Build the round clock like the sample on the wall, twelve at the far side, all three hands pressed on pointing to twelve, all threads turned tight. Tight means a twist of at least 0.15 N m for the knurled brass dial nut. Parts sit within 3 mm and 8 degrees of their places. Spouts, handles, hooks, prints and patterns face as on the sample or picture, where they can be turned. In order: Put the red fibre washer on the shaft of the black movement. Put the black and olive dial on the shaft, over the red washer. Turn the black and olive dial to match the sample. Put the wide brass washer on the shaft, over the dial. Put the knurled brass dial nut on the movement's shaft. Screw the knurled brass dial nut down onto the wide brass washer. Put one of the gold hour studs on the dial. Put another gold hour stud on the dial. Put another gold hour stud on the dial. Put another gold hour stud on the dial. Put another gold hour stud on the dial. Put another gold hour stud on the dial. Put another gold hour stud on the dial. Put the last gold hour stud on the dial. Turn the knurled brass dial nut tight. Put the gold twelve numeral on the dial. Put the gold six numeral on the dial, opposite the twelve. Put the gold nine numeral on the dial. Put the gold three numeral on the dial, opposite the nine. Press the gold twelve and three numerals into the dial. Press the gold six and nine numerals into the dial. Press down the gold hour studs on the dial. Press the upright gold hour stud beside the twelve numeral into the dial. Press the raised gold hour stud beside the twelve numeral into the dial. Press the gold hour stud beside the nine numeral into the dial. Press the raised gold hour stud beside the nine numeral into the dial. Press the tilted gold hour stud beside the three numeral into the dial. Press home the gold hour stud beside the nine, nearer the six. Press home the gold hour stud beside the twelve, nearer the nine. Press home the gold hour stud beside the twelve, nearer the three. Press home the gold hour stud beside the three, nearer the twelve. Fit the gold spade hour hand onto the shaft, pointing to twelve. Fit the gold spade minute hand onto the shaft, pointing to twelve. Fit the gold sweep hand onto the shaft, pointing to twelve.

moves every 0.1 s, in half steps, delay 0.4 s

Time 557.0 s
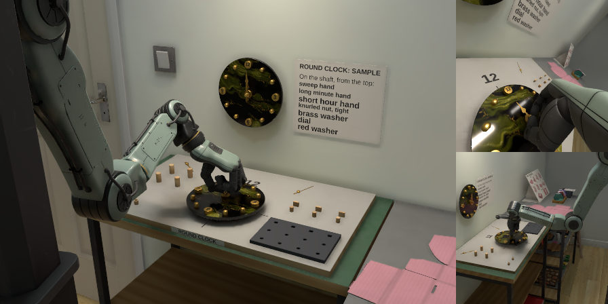C521 R498648552504600500598496483000t522545628i524569630m508552589r486548580e439606473

hold
hold
R498504499499502502500
R498504499499506502500i499500501
R499506497500510500500
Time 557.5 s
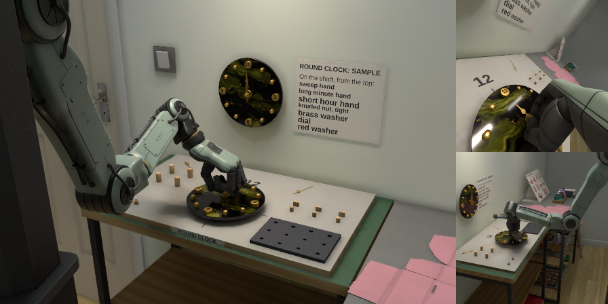C521 R498648552504600499596496472000t522544629i525569630m508552590r486548580e439605476

R497506498500512500500
hold
hold
Rt500501500i499501502
hold
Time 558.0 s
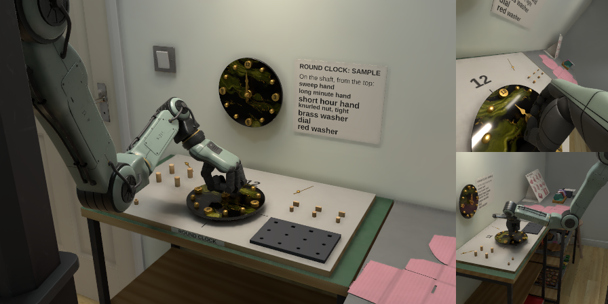C521 R498648552504600499594496466000t522544629i524568630m508552590r486548580e440604478

R498504499
R498502499
R498498499
R501492498
R501486498500502500500
R500476500i500500499
R499470502500500500500
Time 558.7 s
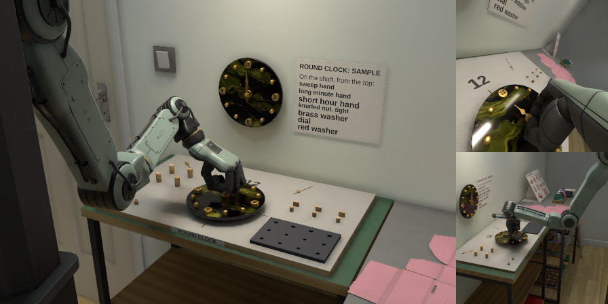C521 R498648552503600499594497465000t522544629i524569631m508552590r486548580e440604478

R500480500i500499499
R500494500
hold
hold
R492500518500494500500t500499500i500501500
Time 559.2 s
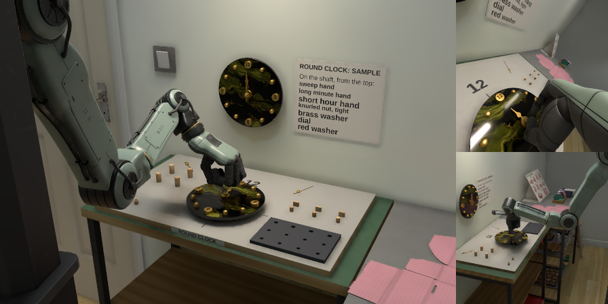C521 R498642552503600499593497464000t522544629i524569631m508552590r486548580e440603479

R482500543500490500500t500495500i499505500
R471500564500484500500t500492500i499508500
R466500582500480500500
R461500591500476500500
R461498593500476500500
R460498592502476501500
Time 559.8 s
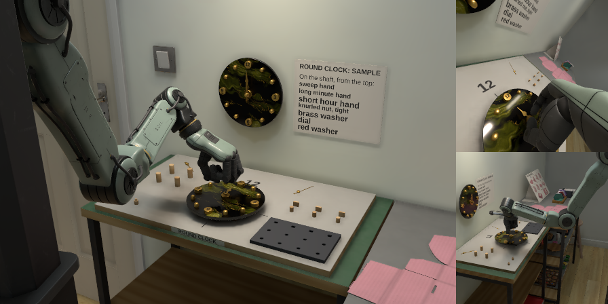C521 R494642561503600499596497471004t522540629i524573631m508552590r486548580e439601484

R460498592502476501500
R460500592502476501500
R461500593502476501500
R461498593503476499500
R461498591503476499500
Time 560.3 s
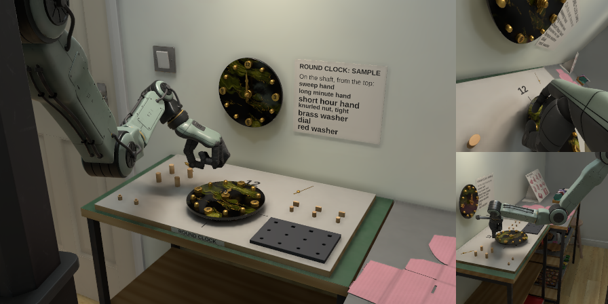C521 R482642588504600499600496495009t522536629i523577631m508552590r486548580e437592499

R464498581502478501500
R472498567502482501500
R481500549502488501500
R489500531502492501500
R496500514
